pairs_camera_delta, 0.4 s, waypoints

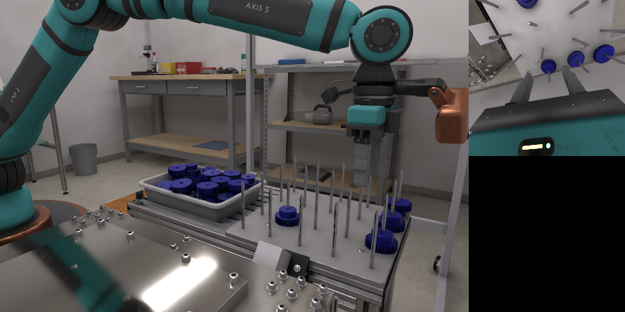R 232 31 550, 2 97 25, 62 -21 76, 59. Camera 300, -1 -97 -25

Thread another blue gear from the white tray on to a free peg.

position x=-123 y=-29 z=+99 rotation rx=-0.2 ry=+16.9 rz=+3.0
